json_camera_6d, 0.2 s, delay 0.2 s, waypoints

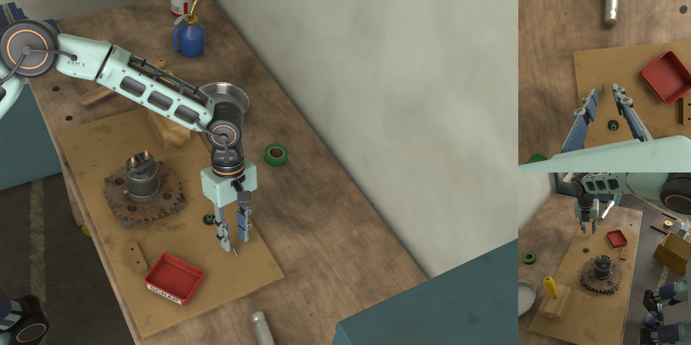R -53 134 1278, 3 79 62, -79 40 -47, 33. Camera 1125, 8 -65 -76
{"arm": {"position": [-0.053, 0.134, 1.278], "rotation": [0.614, 0.469, -0.635, -0.789, 0.400, -0.467], "gripper": 0.033}}

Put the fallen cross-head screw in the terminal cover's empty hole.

{"arm": {"position": [-0.051, 0.134, 1.282], "rotation": [0.513, 0.259, -0.818, -0.842, 0.340, -0.420], "gripper": 0.034}}
